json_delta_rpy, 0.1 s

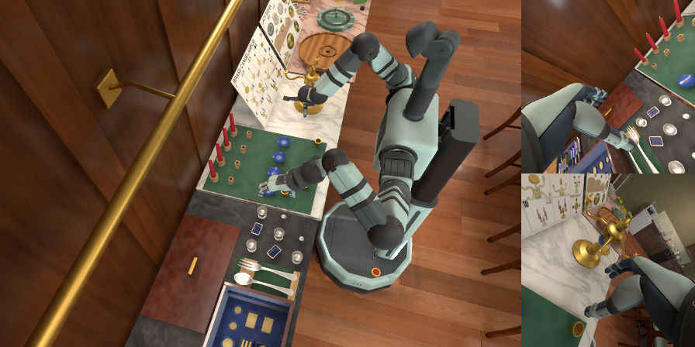R 426 -174 196, 0 -2 -100, -12 -99 2, 67, tips 12 -1 105, 20 79 106, 5 79 106, -9 34 55. L 424 370 354, 0 0 -100, -100 -1 0, 81, tips 13 10 103, 18 -89 104, 3 -89 105, -11 -90 102. Base. Camera 295 947 1344, 17 -53 -83, -96 -27 -2

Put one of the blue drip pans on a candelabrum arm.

{"right": {"position": {"x": 2.1, "y": 25.5, "z": -8.9}, "rotation": {"roll": -0.1, "pitch": 0.1, "yaw": 10.1}}}
